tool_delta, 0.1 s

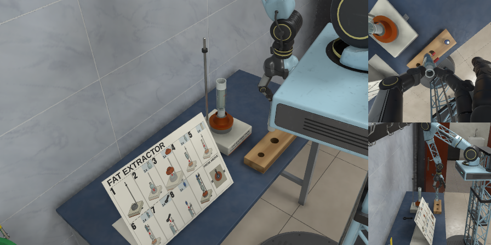R 281 775 1025, 0 100 5, 100 -1 6, 13, tips 0 -19 175, 30 99 175, 0 17 177, -30 96 176. Camera 1033, -5 65 76, 100 7 0

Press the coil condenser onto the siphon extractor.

R512480457499500500487t500524489i500499500m500463480r500499500
